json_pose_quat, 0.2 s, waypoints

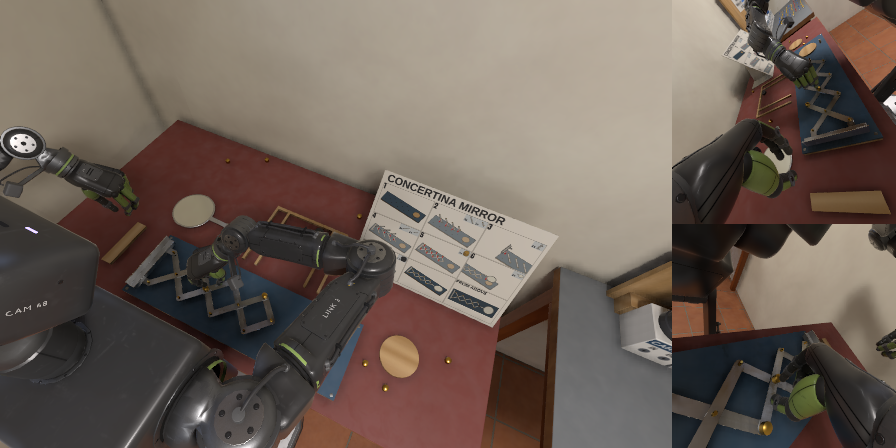R 249 85 56, -2 3 -100, -59 81 4, 10, tips 16 29 125, 15 65 126, 6 42 71, -10 40 65, -21 39 59. L 294 359 160, 1 0 -100, -35 94 -1, 22, tips 15 -29 124, 24 -65 125, 6 -66 125, -10 -40 66, -22 -39 60. Base. Camera 77 -300 838, 52 18 -84, 41 -91 6
{"right": {"position": [0.249, 0.085, 0.056], "rotation": [0.005, 0.310, -0.951, -0.019], "gripper": 0.010, "thumb": [0.016, 0.029, 0.125], "index": [0.015, 0.065, 0.126], "middle": [0.006, 0.042, 0.071], "ring": [-0.010, 0.040, 0.065], "little": [-0.021, 0.039, 0.059]}, "left": {"position": [0.294, 0.359, 0.160], "rotation": [0.002, -0.176, 0.984, -0.002], "gripper": 0.022, "thumb": [0.015, -0.029, 0.124], "index": [0.024, -0.065, 0.125], "middle": [0.006, -0.066, 0.125], "ring": [-0.010, -0.040, 0.066], "little": [-0.022, -0.039, 0.060]}, "base": [0.000, 0.000, 0.000]}

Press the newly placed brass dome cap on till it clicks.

{"right": {"position": [0.248, 0.085, 0.046], "rotation": [0.007, 0.303, -0.953, -0.016], "gripper": 0.009, "thumb": [0.015, 0.029, 0.125], "index": [0.015, 0.064, 0.125], "middle": [0.006, 0.043, 0.073], "little": [-0.021, 0.039, 0.060]}, "left": {"rotation": [0.003, -0.172, 0.985, -0.002], "thumb": [0.015, -0.028, 0.124], "index": [0.024, -0.064, 0.125], "ring": [-0.010, -0.041, 0.066], "little": [-0.021, -0.039, 0.060]}, "base": [0.000, 0.000, 0.001]}
